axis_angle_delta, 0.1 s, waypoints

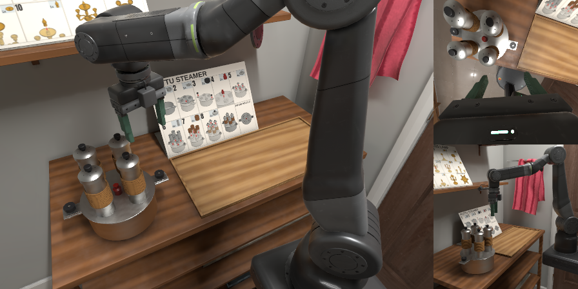R 423 301 333, 0 -1 -100, 45 -90 1, 80. Base. Camera -124 322 703, 73 -27 -63, -35 -94 -1

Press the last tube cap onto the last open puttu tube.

done
